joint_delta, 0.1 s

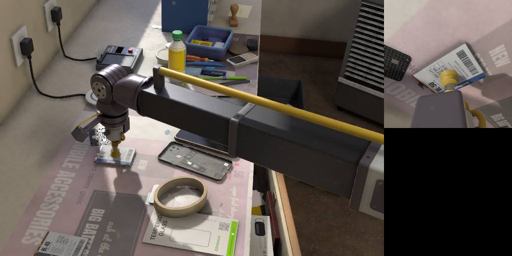R joints -19 87 206 190 0 -87 86, 878 285 7, 0 0 -100, -92 -39 0, 0. Torso joints 504. Camera 70 709 733, 63 -51 -58, -61 -79 3

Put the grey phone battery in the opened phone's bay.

R497506493493500494503500
